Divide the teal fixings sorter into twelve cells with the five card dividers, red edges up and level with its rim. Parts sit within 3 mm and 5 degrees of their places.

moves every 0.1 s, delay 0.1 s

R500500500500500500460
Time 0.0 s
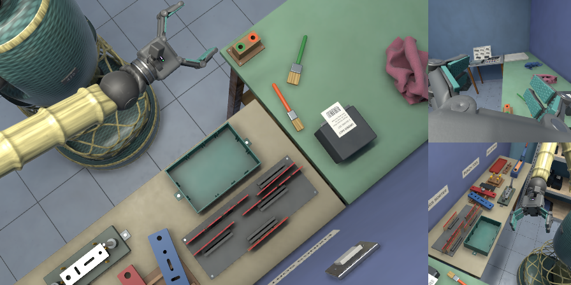C579 R487733365573507568560541431112e358680258

R501502496499500500460
R502505488499500501460
R503510476497499502460
R504516465495499503460
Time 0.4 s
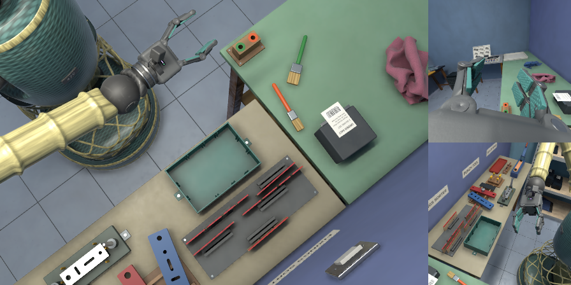C579 R487735362573509568560541431065e358682256

R504515465495499502460
R504511474496499502481e497540467
R503508484497499502500e499534474
R503506487497500501500e498518487
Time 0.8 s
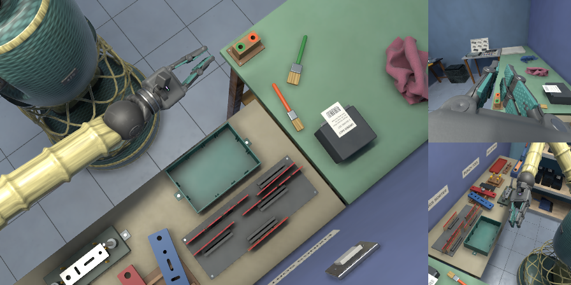C579 R489740349571516568559538429014e356699240

R503506485497500501500e492483511
R502506485497500501500e489466523
R501507486496499502500e490469522
R504513475494499503500e491469524
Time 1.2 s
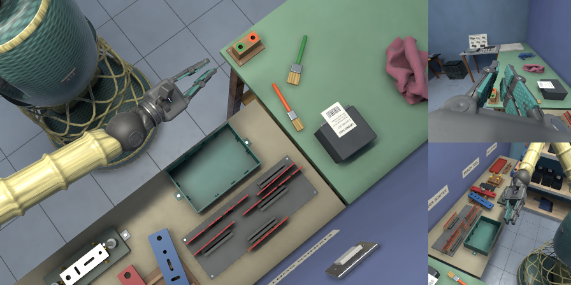C579 R490743342571520568559536428014e353697241

R506518461491499504500e492462533
R506521456489498505500e496459540
R506522455488498506500e503462542
R507524453487498507500e510468539
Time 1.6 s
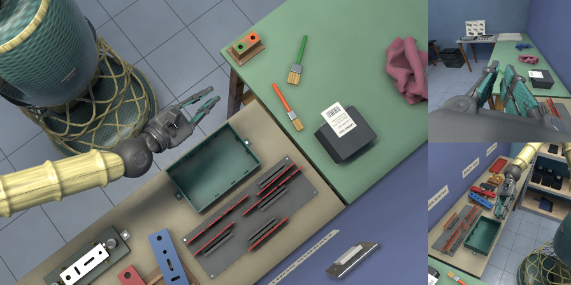C579 R492751325567533566559530425014e350682253

R508525452486498507500
R507527453486498507500
R507527455486499507500
R507528454486499506500
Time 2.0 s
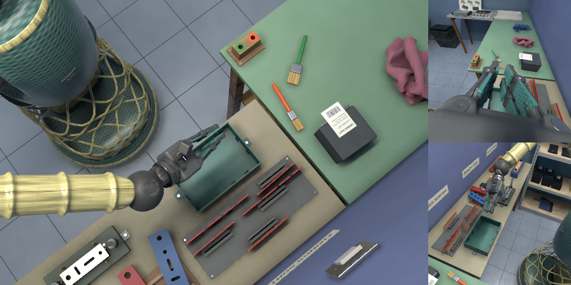C579 R495763304561552560559521422014e355672267

R507528454487498506500
R507530455487498506500
R507531457488498506500
R507534459488498506500
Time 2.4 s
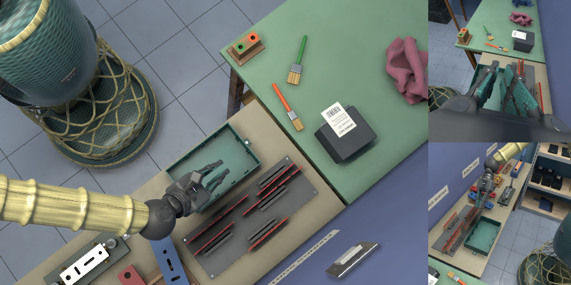C579 R497773286555565552560512421014e366670274

R507535460489498505500
R506539462490499505500
R505541465491499504500
R504543474492499503500
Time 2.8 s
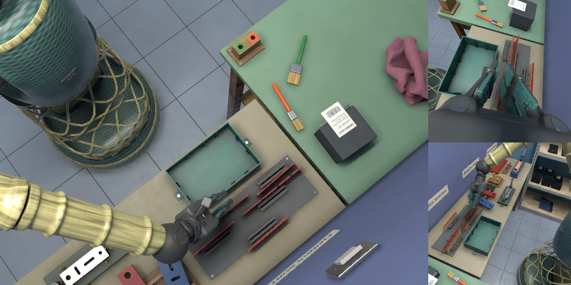C579 R500790266547578541561504421014e379675276

R503542482494499502500
R502533492496500501500
R501521498
R500510501
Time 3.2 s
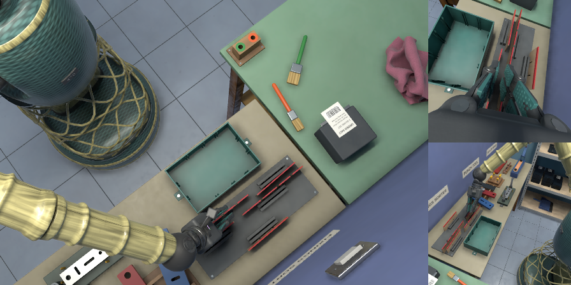C579 R501806259544582536562500422014e388682272

hold
hold
hold
hold
R498510500
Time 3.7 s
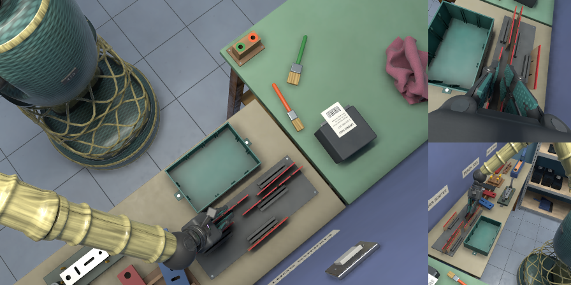C579 R501808260545582535562500421014e389684271

R496520500
R496527499
R496528499500500501500
R497525500
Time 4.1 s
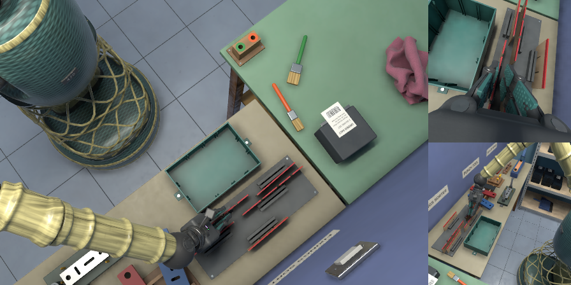C579 R499817259544582535562500422014e390687268

R499519501
R500510501
R500503500
hold
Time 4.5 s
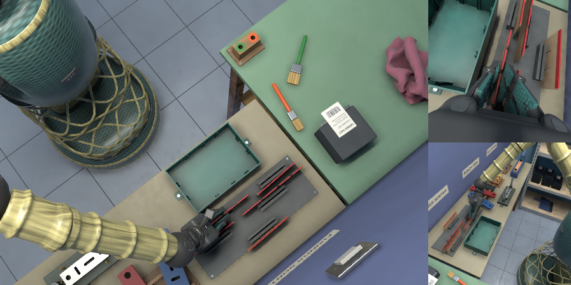C579 R499824259544583535562501422014e392692265

hold
hold
R500499500500500500486
hold
hold
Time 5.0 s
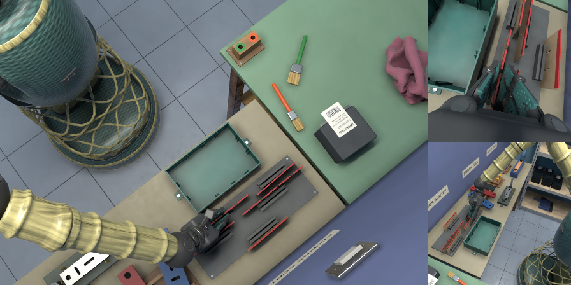C579 R499824259544583535562501422010e392692265

hold
R500499501
R500492501
R500483501
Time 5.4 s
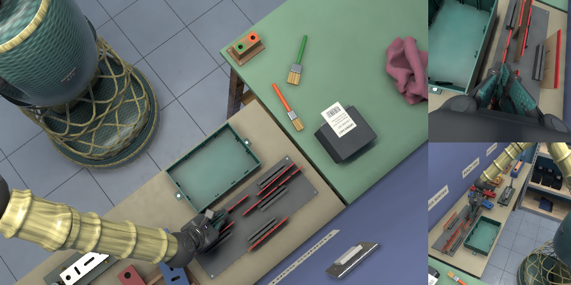C579 R499823259544583535562500422002e392692265

R500474500
R500468501
R500466504
R500470511
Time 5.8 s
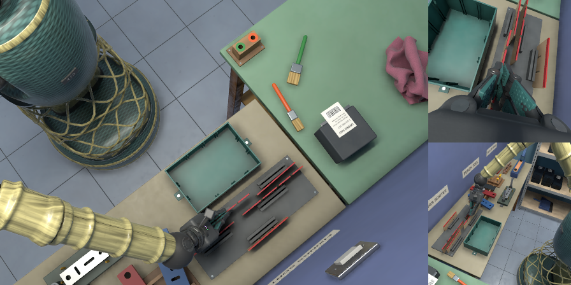C579 R499813259544583535562500421002e390686269

R501479522
R502487534
R501495545
R501499551
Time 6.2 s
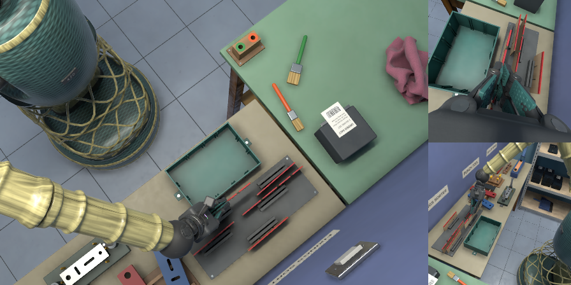C579 R499804268544583535562500421002e387678278

R501504550500499499500
R501508544
R501513529
R501514515
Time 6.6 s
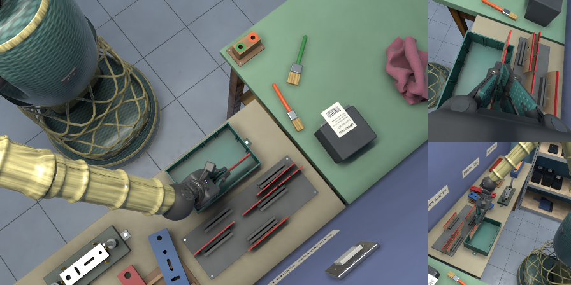C579 R500805289544583535562500422002e389675285

R500509505
hold
hold
hold
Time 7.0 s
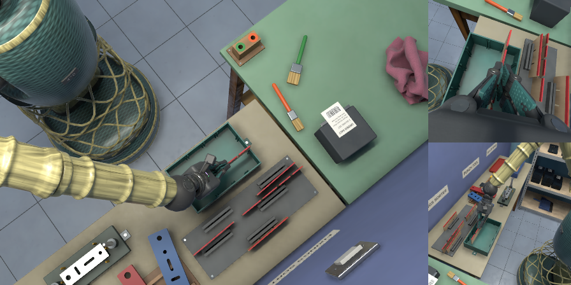C579 R500809293544582536563500422002e390676284

R500503501500501501500
R500507501
R500510501
R500512500499500500500
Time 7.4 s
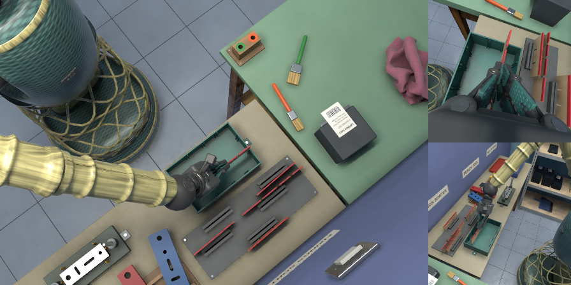C579 R500810293544583535562500422002e391677284

R500515500
R500517500
R500521500
R499522500
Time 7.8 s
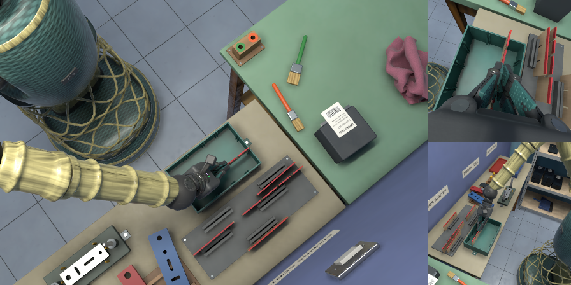C579 R500817293544583534562500422002e394680281

R499519500
R500512500
R500506501
hold
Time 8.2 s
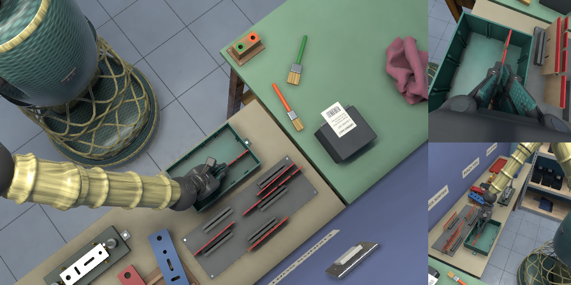C579 R500824293544583535562500422002e397685276

hold
hold
hold
R500501500500500501510
R500501500500500501508
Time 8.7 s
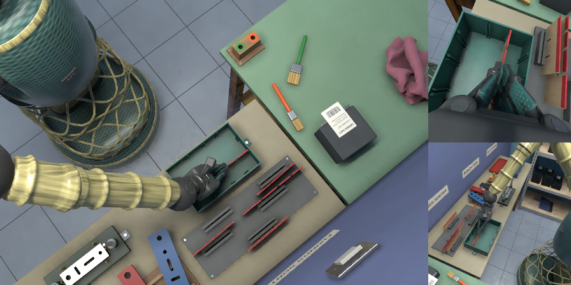C579 R500825293544583535562500422002e396686275

hold
hold
R500498500
R500492501
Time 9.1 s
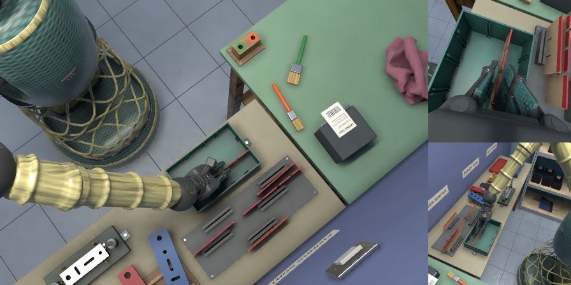C579 R500825293544583535562500422016e397686276

R500486501
R500480500
R501476499
R506474494
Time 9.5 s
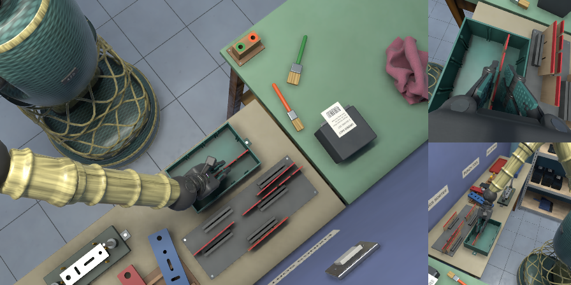C579 R500820293544583535562500422014e395682279

R513474487
R522482477501500499500e505504500
R530492469e512514492
R533499464e519520490
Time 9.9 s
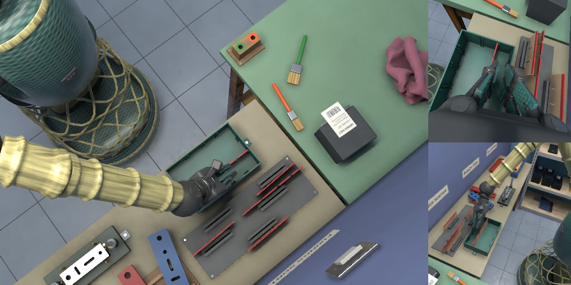C579 R505809288544583535562500422014e395679284

R533501465
R530503469500500499500
R525507473
R516511482
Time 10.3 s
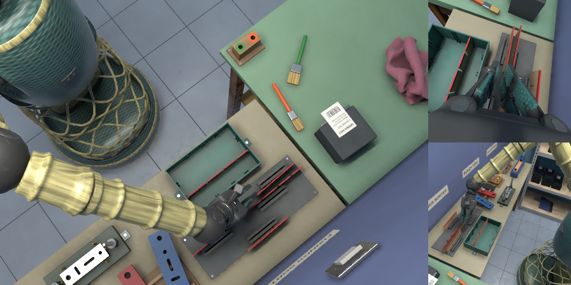C579 R519809273544582536562501422014e403688280

R508511491
R503506498
R500502500
hold
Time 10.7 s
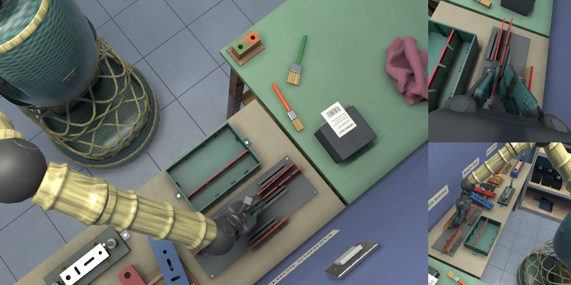C579 R524813268544582536562501422014e407694277

hold
hold
hold
R501505500501500500500
R502511499501500499500
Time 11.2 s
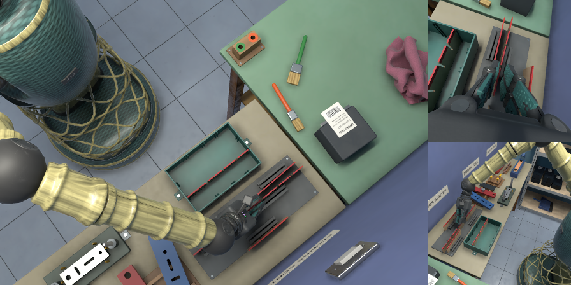C579 R524814268545582536562500422014e407694277

R502517499
R500519500
R499516501
R500511500
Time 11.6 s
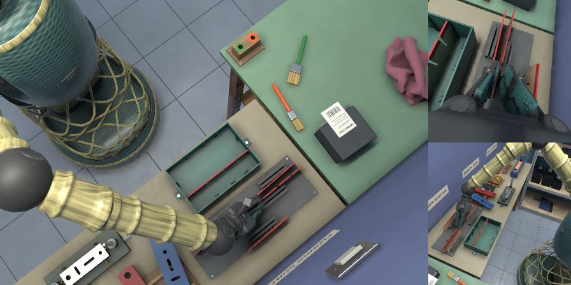C579 R524821267545581537562501422014e409698274

R500507500
hold
hold
hold
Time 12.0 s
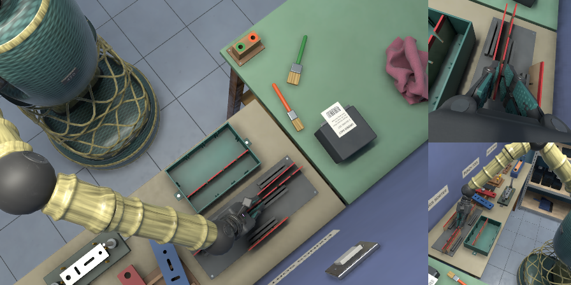C579 R524824267545581537562500422014e410700272

hold
R500500500500500500486
hold
hold
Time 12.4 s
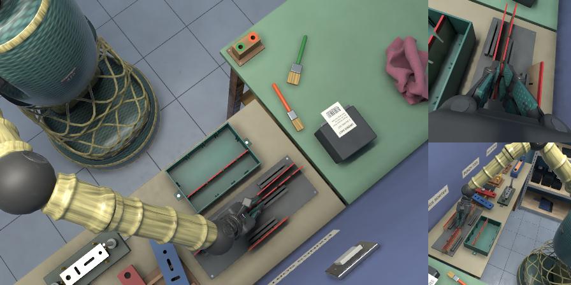C579 R524823267545581537562500422004e410700272

hold
R500498500
R500492500
R500484500
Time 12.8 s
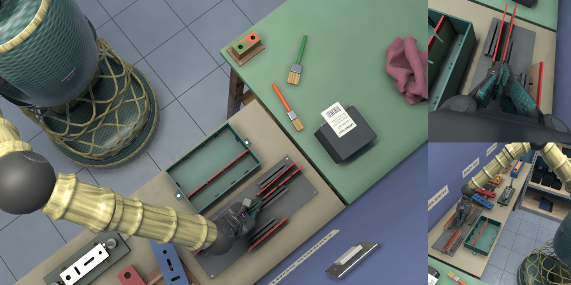C579 R524823267545581537562500422002e409700273

R500474501
R500467501
R499465501
R496467502
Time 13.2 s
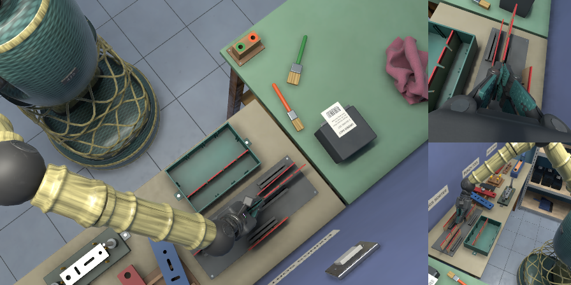C579 R524813267545581536562500422002e407694276

R485474507
R473482513
R461490519
R454496522
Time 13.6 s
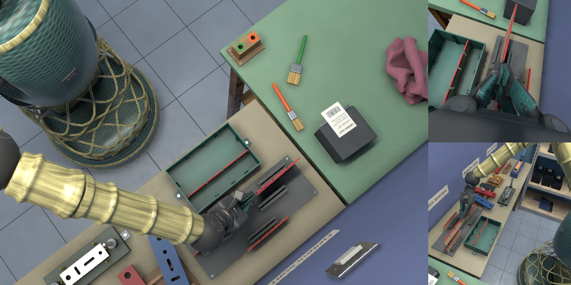C579 R518802270546581536562500421002e399685280

R451499524
R450500524
R450500524
R451501523
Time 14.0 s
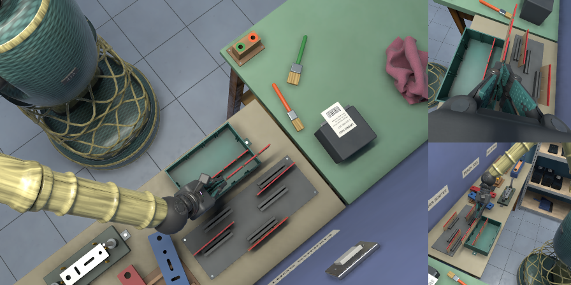C579 R494801281546581536562500421002e383674280

R456508521
R463516518
R478519511
R491517504
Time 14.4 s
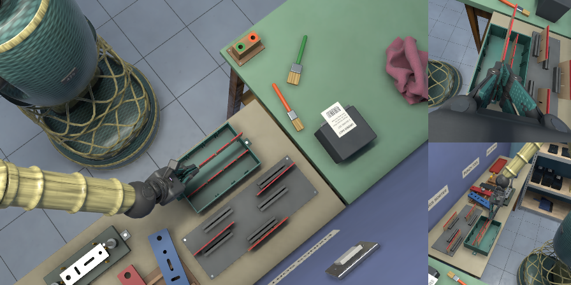C579 R477805290546581536562500421002e370670278

R498510501
R500503500
hold
hold
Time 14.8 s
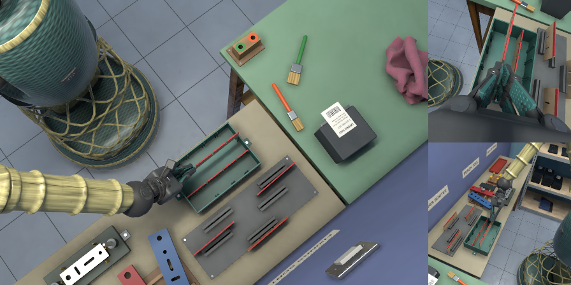C579 R475809290545581537562500422002e370672274

R500503501
R500507502
R500510501
R500512500
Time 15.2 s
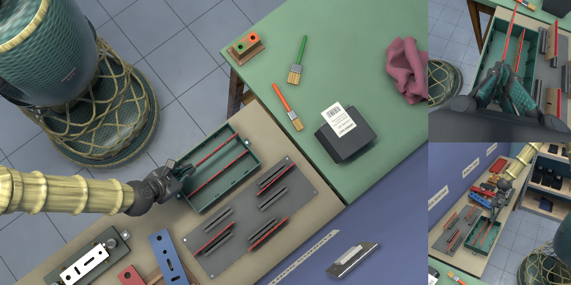C579 R475811291545581537562500422002e371673274

R500515500
R500518500
R500521500
R500522501
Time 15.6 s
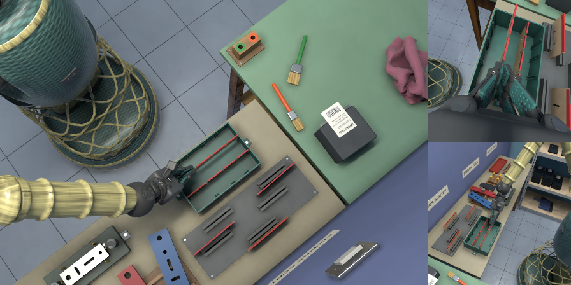C579 R475818290546581537562500422002e373677268

R500518501
R499512500
R499506500
hold
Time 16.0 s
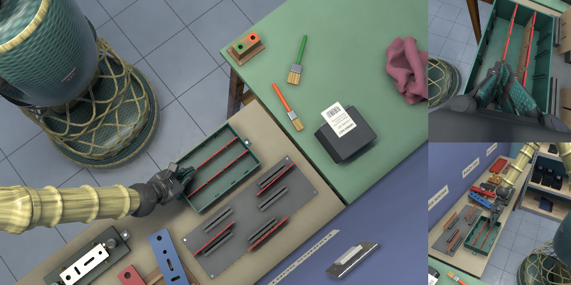C579 R475825291546581537562500422002e376683263

R499501500499501501500
R500501500
R500501500500500501500
hold
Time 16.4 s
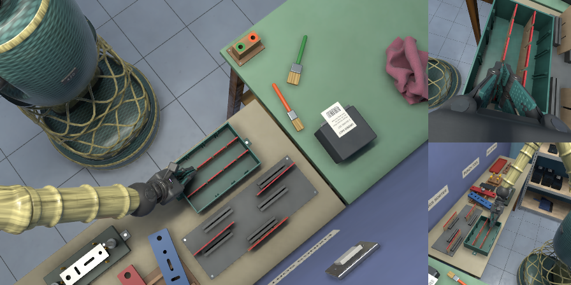C579 R475825291546581536562500421002e376683263

hold
R500501500500500500510
R500501500499500500508
hold
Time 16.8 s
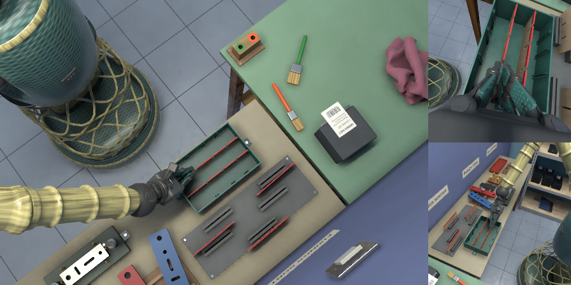C579 R475825290546581536562500421012e376683263

R500500501500500501500
R500498501
R500492500500500500500
R500485500
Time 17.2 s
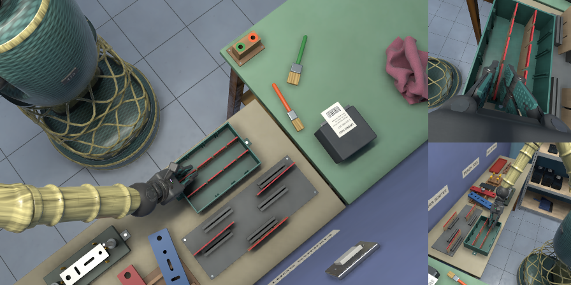C579 R475825291545582536562501422014e377683264

R500479501
R501475499
R506474490
R510474479
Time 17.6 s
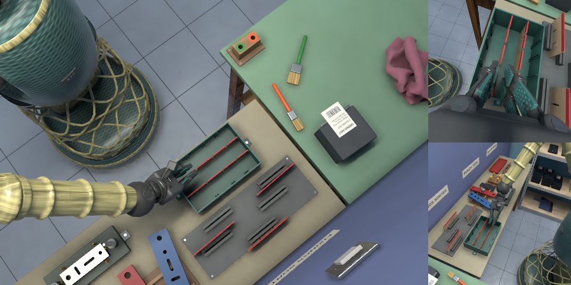C579 R476815290545582536562500421014e374677270

R515483467e503497506
R519492458499499501500e510507497
R521499454e515512493
R522500454
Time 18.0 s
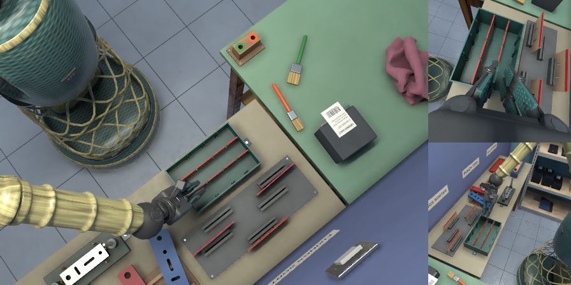C579 R483809274544582536563500422014e375675273

R521500455499499500500
R520501455
R519504458499500500500
R517507463
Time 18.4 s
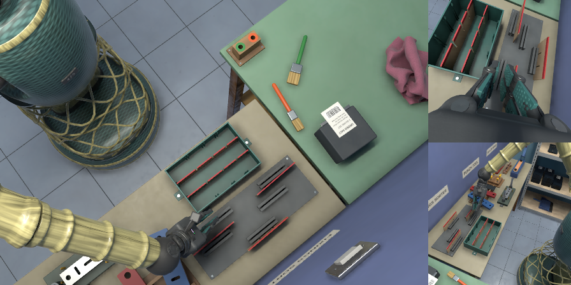C579 R492809255543583536564500423014e382682269

R511510477
R506511489
R502506496
hold
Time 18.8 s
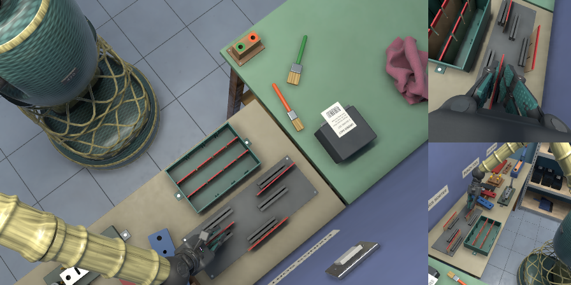C579 R496813245543583536564500423014e387689264

hold
R500500501
R500502501
R500508500
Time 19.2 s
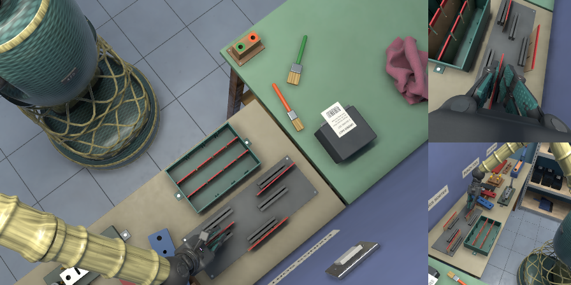C579 R496813245543583535563500423014e387689264

R500515500
R501518500
R500517500
R500510501
